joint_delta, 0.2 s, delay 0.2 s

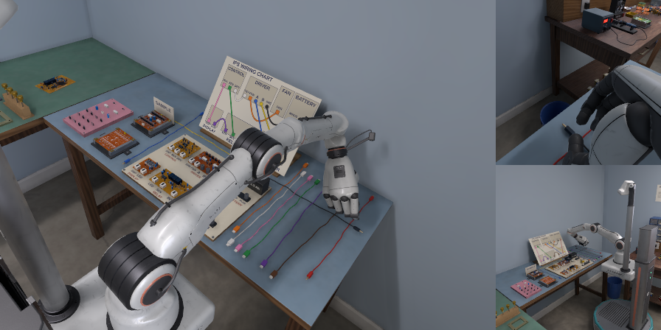R joints 2 65 45 -79 117 127, 737 -218 876, 20 -43 -88, -89 -45 2, 7, tips 25 46 155, 25 87 156, 9 62 105, -14 57 94, -30 56 85. Torso joints 497. Base. Camera -134 -354 1719, 62 42 -66, 63 -77 11

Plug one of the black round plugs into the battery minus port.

R507547430495538504501t500500500i500500500m500500500r500500500l500499500 B500500500
